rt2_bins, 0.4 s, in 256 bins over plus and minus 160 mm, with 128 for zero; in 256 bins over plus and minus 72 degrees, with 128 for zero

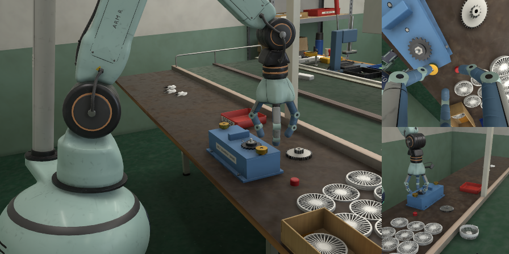R 361 -160 119, 0 0 -100, 29 -96 0, 60, tips 0 -38 147, 33 19 147, -32 19 146. Camera -306 -776 466, 53 78 -33, 82 -58 -7

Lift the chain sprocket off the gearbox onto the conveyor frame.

0 122 178 136 128 128 72 147 128 128 128 128 128 128 128 128 128
